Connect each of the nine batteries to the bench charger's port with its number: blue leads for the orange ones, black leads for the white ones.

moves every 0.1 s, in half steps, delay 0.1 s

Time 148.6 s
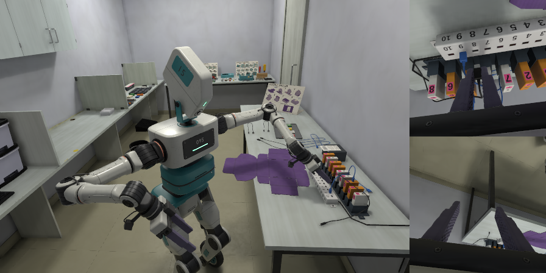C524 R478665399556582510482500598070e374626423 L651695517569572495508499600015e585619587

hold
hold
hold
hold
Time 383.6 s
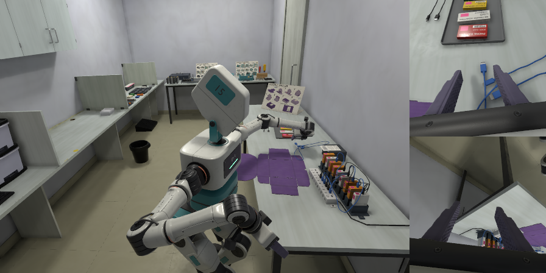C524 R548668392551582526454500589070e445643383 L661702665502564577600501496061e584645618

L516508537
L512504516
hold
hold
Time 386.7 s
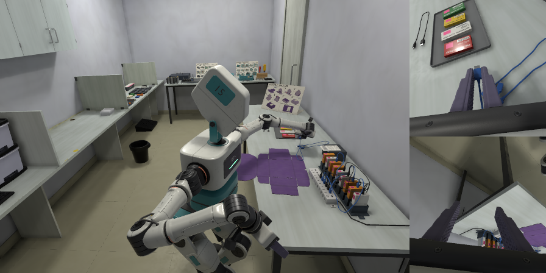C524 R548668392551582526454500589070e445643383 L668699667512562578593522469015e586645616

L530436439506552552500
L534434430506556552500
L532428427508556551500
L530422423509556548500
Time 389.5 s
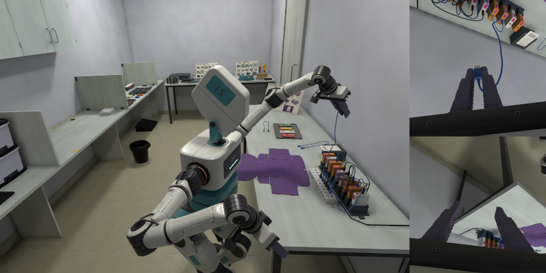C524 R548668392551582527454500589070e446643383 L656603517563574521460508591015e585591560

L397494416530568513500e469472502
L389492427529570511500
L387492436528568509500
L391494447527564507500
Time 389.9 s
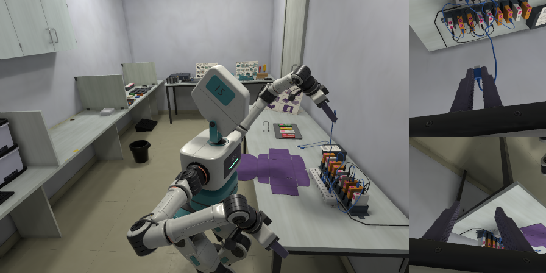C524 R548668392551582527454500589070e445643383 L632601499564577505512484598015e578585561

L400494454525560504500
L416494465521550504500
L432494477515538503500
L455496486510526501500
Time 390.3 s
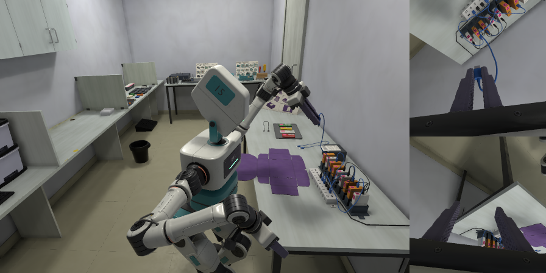C524 R548668392551582527454500589070e445643383 L612600490561579493550468580015e574582561

L473498493507516500500
L486500496504508502500
hold
L502500499500500500500
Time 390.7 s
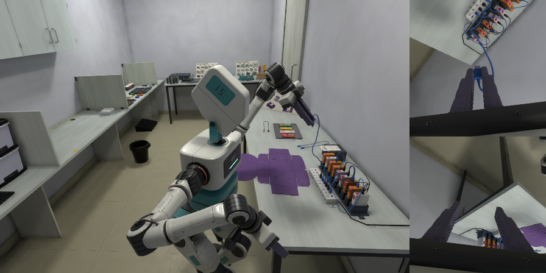C524 R548668392551582526454500589070e445643383 L606600488560579490559465573015e573582561

hold
hold
hold
hold
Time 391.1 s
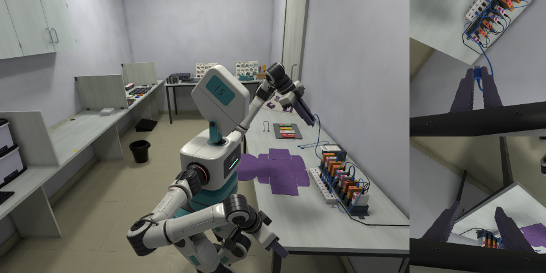C524 R548668392551582526454500589070e445643383 L606600488560579490559465573015e573582561

hold
B496500507
B487500520
L498498504 B480499532
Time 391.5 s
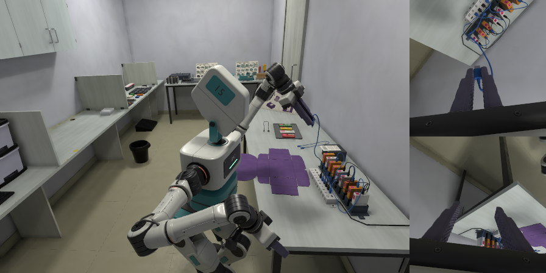C524 R549668393550582527453500588070e446643383 L606600490560579491558465574015e572582562

R499498503 B480499532
B488500519
R501502497
hold
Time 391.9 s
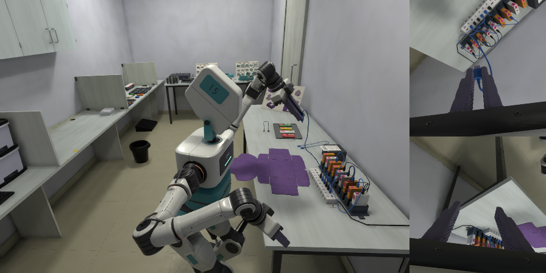C524 R551668402548582531446500584070e450643383 L601599503561579495552465578015e561582572

hold
hold
L500500500
hold
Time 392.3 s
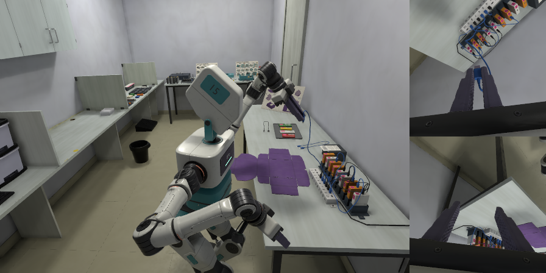C524 R551668401548582531447500585070e450643383 L601600502561579495552465578015e562582571

hold
hold
hold
hold
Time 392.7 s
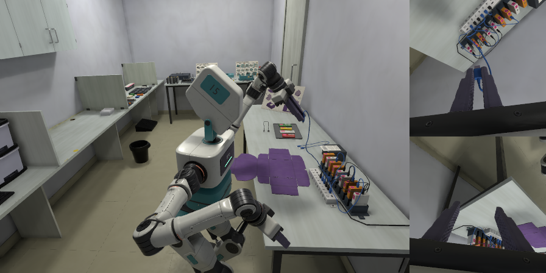C524 R551668401548582531447500585070e450643383 L601600502561579495552465578015e562582571

hold
hold
hold
hold
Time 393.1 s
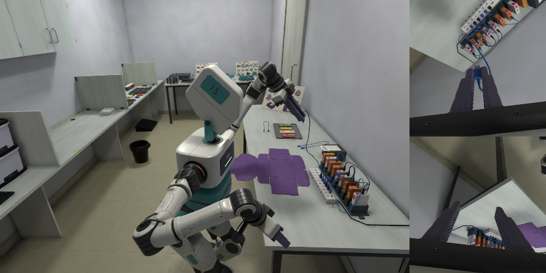C524 R551668401548582531447500585070e450643383 L601600502561579495552465578015e562582571

hold
L506510506498498501500
L514524513497496499500
L528544525494492501500
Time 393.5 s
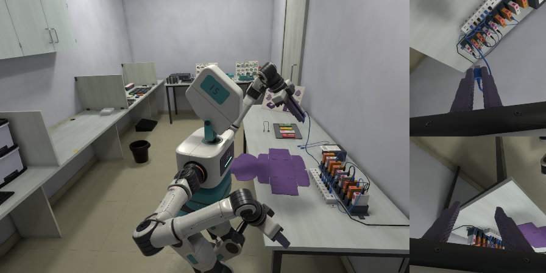C524 R551668401548582531447500585070e450643383 L602601503561579495551465578015e562582572

L537562536492490502500
L546580545490488503500
L551590549489486501500
L554594550488484502500e528548565
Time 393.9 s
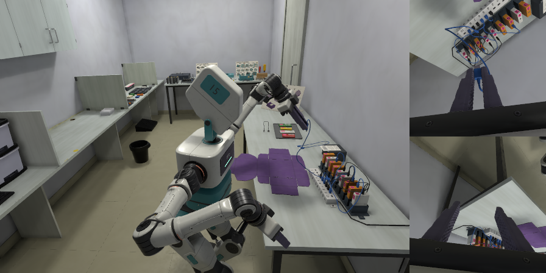C524 R551668401549582531447500585070e450643383 L611616511561579495545471585015e569588583

L555594552488484502500
L553592553488484502500
L553594553489484501500
L555594552489484501500
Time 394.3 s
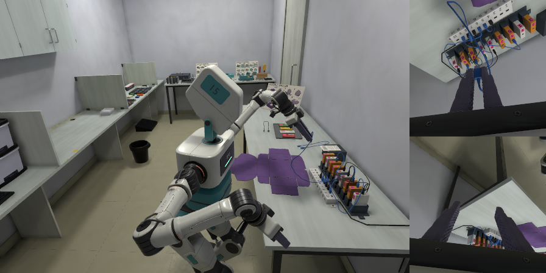C524 R551668401548582531447500585070e450643383 L624640524560580495533481593015e576604600

L555592552489484501500e508556551
L555592552488484502500e503554549
L555592552488484502500e501556546
L552594551489484501500e501556541
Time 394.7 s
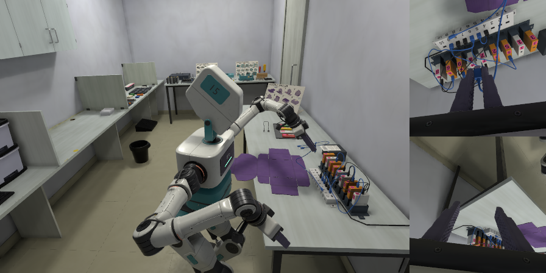C524 R551668401549582531447500585070e450643383 L635658534560580495523489597015e577613608

L552594551489486501500e498554536
L551596549489486501500
L549596546491488501500
L543588540493490500500
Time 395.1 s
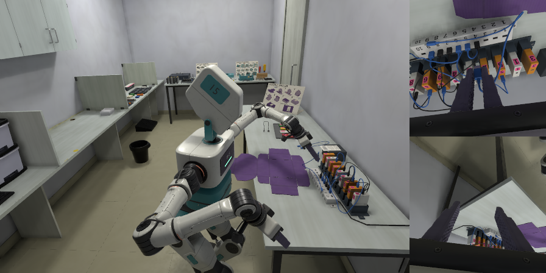C524 R551668401548582531447500585070e450643383 L646679545559581495512497599015e576625616

L535574533495494499500
L523554524
L515532514
L507514505
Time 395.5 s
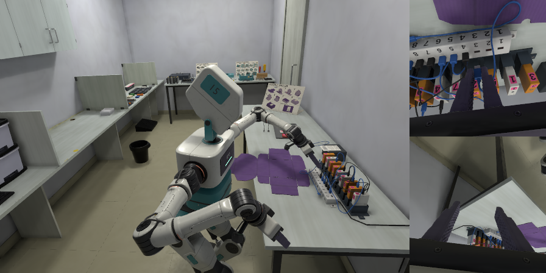C524 R551668401548582531447500585070e450643383 L654694552559580495508500600015e576633620

hold
hold
hold
hold
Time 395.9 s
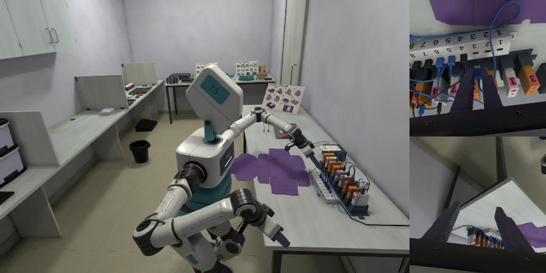C524 R551668401548582531447500585070e450643383 L654695552559580495508500600015e576633620

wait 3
L500508500501500502500
L500518500501500506500
L500528500501500509500
L499530503501500509500
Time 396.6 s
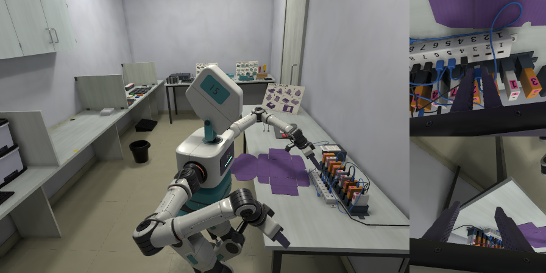C524 R551668401548582531447500585070e450643383 L654697552557582495508500600015e576634619

L499526503
L500518500499500503500e505498493
L499512498e503494494
L499508498
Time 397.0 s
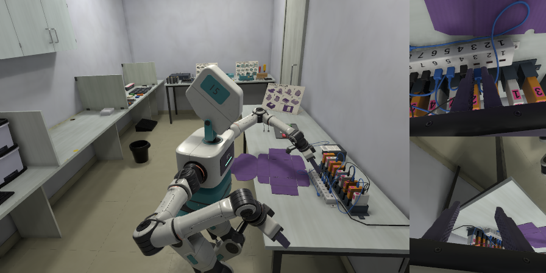C524 R551668401548582531447500585070e450643383 L654702552554584495508500600015e578634618

L500510500500500500500
L500514500
L499518498
L499526498
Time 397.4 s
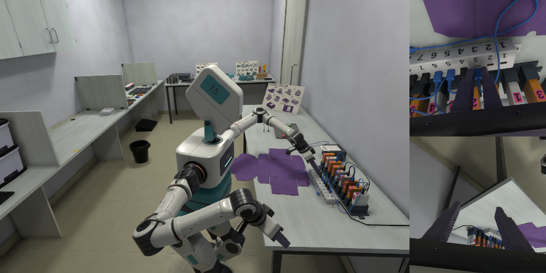C524 R551668401549582531447500585070e450643383 L654704552554584495508500600015e578634618

L500532500
L500532500
L498520501500500504500
L498510501
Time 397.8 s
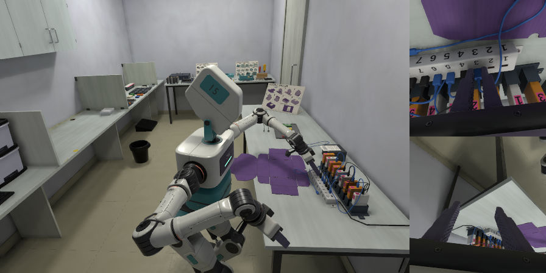C524 R551668401549582531447500585070e450643383 L654706552555583496508500600015e578635617

L498502501
L500494500
hold
L499492498
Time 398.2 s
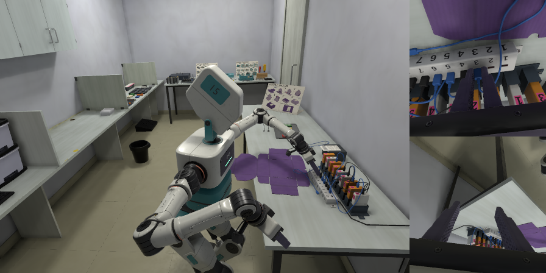C524 R551668401548582531447500585070e450643383 L654706552553585496508500600015e578635617

hold
hold
L500498500500500500500
hold
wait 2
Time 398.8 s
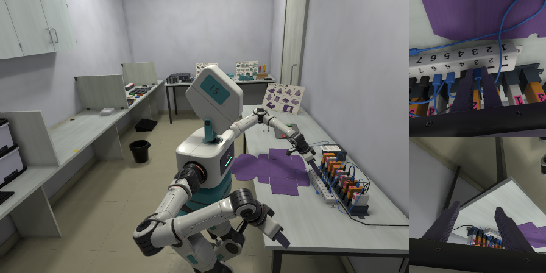C524 R551668401548582531447500585070e450643383 L654706552553585496508500600015e579634617

L500500500
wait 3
L500496500500500500510
L500494500499500498503
hold
L498496497500500500500
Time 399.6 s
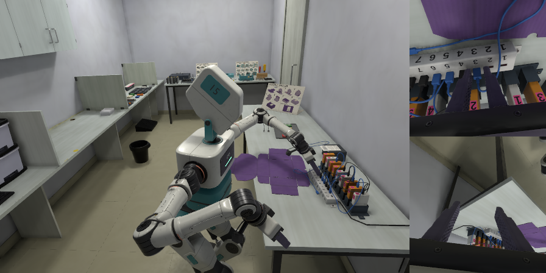C524 R551668401548582531447500585070e450643383 L654706552554584496508500600024e578635617

L495492496
L489484497
L483472503500500500504
L479462503501500502482
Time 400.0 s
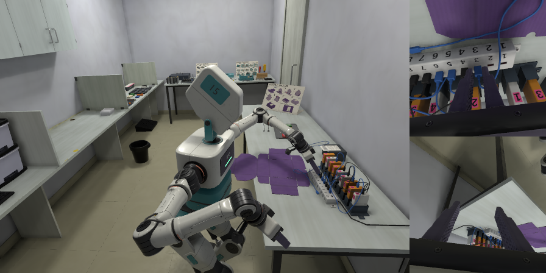C524 R551668401548582531447500585070e450643383 L652702552554584496508500600018e577634618

L476456498502500503500
L471456489502498508500
L471472470504498516500
L473496449507498528500
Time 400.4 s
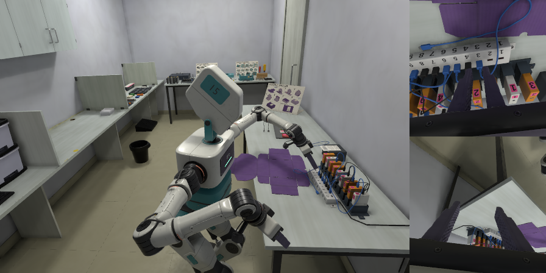C524 R551668401548582531447500585070e450643383 L646694550550587498507499600009e577632618

L477524423507498540500
L476542406506498547500e561482377
L479548406502500547500e553500380
L487544420499500542500
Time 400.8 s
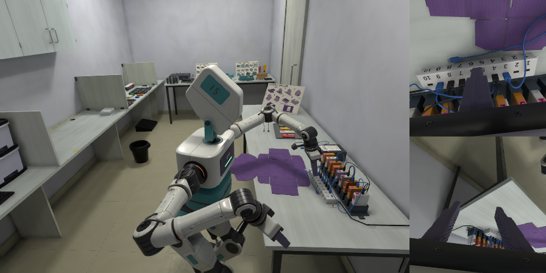C524 R551668401548582531447500585070e450643383 L641699532521598502507496600000e588626599

L493534444496502530500
L499524466497502518500
L501510486496500509500
hold
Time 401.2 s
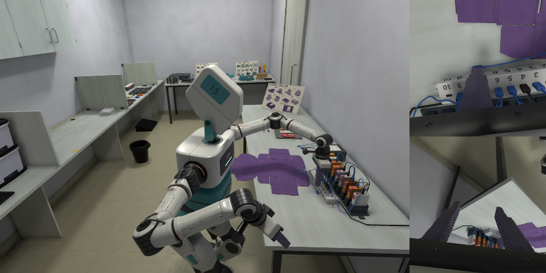C524 R551668401548582531447500585070e450643383 L640706522500600501508499600000e594631581

L501500502
hold
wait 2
L501500502
L502500503
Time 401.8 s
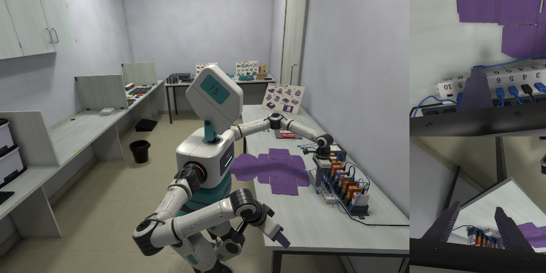C524 R551668401548582531447500585070e450643383 L640706521500600500508500600000e594631581

hold
hold
hold
L499516498
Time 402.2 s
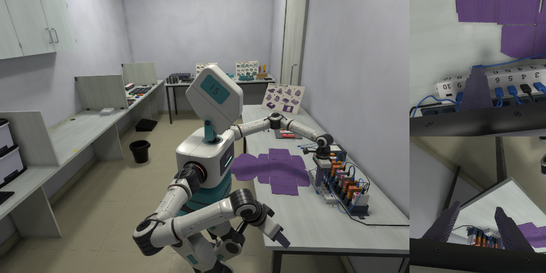C524 R551668401548582531447500585070e450643383 L640706522500600500508500600000e594631581

L499534498502500499500
L498542501
L500538500
L500528500
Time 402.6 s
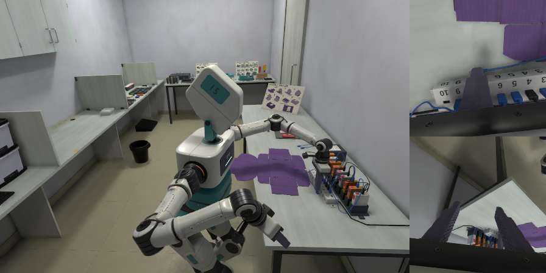C524 R551668401548582531447500585070e450643383 L640713522500600501508499600000e595634581

L500518500
L500510500500502500500
L498504501
L491502501
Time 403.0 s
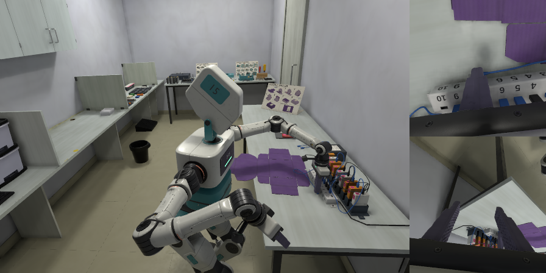C524 R551668401549582531447500585070e450643383 L640716522500600500509500600000e595636580

L480502502
L471502503
L465502504
L461502504
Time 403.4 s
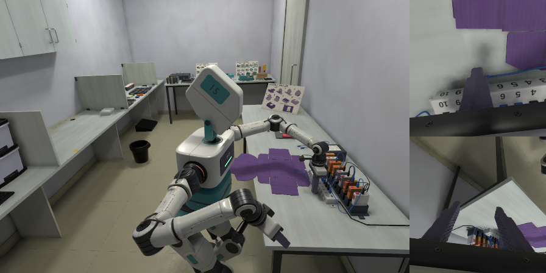C524 R551668401548582531447500585070e450643383 L636716522501600500509500600000e595635583

L461502504e493488520
L460500502
L458500503
L464500505
